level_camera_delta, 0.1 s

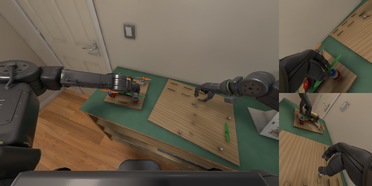R 320 392 296, -1 100 0, -50 0 87, 25, tips 13 20 105, 20 58 105, 5 58 105, -8 34 55, -17 33 50. L -23 454 368, 5 100 0, -49 2 -87, 10, tips 12 -28 104, 20 -49 105, 5 -51 105, -9 -36 47, -18 -35 43. Base. Head 0 50. Camera 564, 0 77 64, 100 0 0

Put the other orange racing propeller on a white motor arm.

R500500500t500501500i500501501m500500500r500500499l500500500 L500507500500500500490t501493498i499506498m500502499r500500500l501501501 B500500500
